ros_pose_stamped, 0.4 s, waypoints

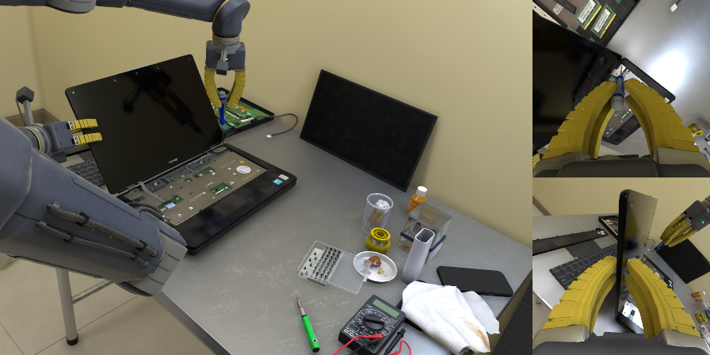R 487 269 899, 89 35 -28, 45 -76 47, 10. L 819 207 906, 4 0 -100, 75 -66 4, 11. Camera 19 -612 1428, 65 53 -54, 68 -72 11
right_pose: {position: {x: 0.4872, y: 0.2689, z: 0.8994}, orientation: {x: 0.722, y: 0.347, z: 0.597, w: 0.042}}
right_gripper: {position: 0.0097}
left_pose: {position: {x: 0.8193, y: 0.2069, z: 0.9061}, orientation: {x: 0.911, y: 0.412, z: 0.020, w: 0.011}}
left_gripper: {position: 0.0111}

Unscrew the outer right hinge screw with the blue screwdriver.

right_pose: {position: {x: 0.4874, y: 0.2686, z: 0.8997}, orientation: {x: 0.723, y: 0.347, z: 0.596, w: 0.039}}
right_gripper: {position: 0.0074}
left_pose: {position: {x: 0.8192, y: 0.2067, z: 0.9057}, orientation: {x: 0.911, y: 0.412, z: 0.020, w: 0.011}}
left_gripper: {position: 0.0003}
